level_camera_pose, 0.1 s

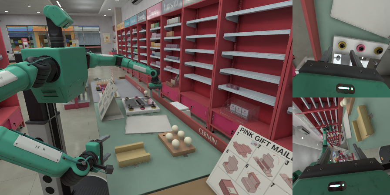R -179 435 672, 29 16 94, -1 99 -16, 74. L 71 467 1494, 1 100 -1, -98 0 -20, 60. Base. Camera 618, -1 30 95, 100 2 0
R455609418529516594499599484074 L518617623501600499402500480060 B500500500

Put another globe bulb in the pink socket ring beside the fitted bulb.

L521617610501600499404500471060
